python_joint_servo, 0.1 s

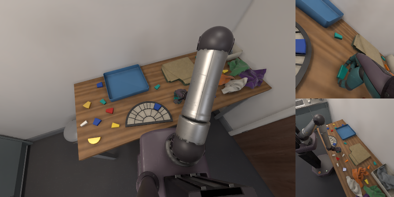R joints 18 51 -12 124 -51 -40 16, 430 -107 17, 0 0 -100, 97 23 0, 27, tips 15 17 124, 15 75 126, 6 43 73, -10 40 65, -21 39 58. Torso joints 755. Base. Camera 8 148 804, 49 -4 -87, -7 -100 0
arm.servo_j([0.315, 0.897, -0.208, 2.171, -0.893, -0.702, 0.277])
arm.gripper.move(0.027)
arm.move_thumb(0.015, 0.017, 0.124)
arm.move_index(0.015, 0.075, 0.126)
arm.move_middle(0.006, 0.043, 0.073)
arm.move_ring(-0.010, 0.040, 0.065)
arm.move_little(-0.021, 0.039, 0.058)
torso.move(0.755)
base.move(0.000, 0.000, 0.000)

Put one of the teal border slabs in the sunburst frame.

arm.servo_j([0.316, 0.892, -0.207, 2.173, -0.897, -0.699, 0.281])
arm.gripper.move(0.012)
arm.move_thumb(0.016, 0.032, 0.122)
arm.move_index(0.017, 0.061, 0.123)
arm.move_middle(0.006, 0.043, 0.070)
arm.move_ring(-0.010, 0.040, 0.062)
arm.move_little(-0.020, 0.039, 0.056)
